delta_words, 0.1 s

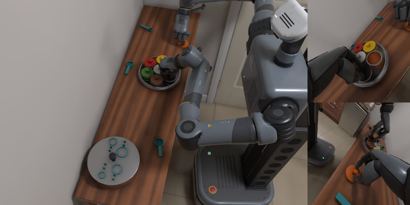R 153 1178 1188, 0 100 1, -27 0 -96, 10, tips 17 27 123, 25 65 125, 6 44 75, -13 40 67. L 73 1146 936, -1 100 0, 86 1 -52, 6, tips 14 -28 123, 24 -56 125, 6 -45 64, -14 -43 56. Base. Camera 1209, 0 83 56, 100 0 0

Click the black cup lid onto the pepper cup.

R down 5 close 4t500502500i500496500m500500500r500500500 L up 2 near 1 tipaway 0 open 4t501503500i500497500m500500500r500500500 B500500500
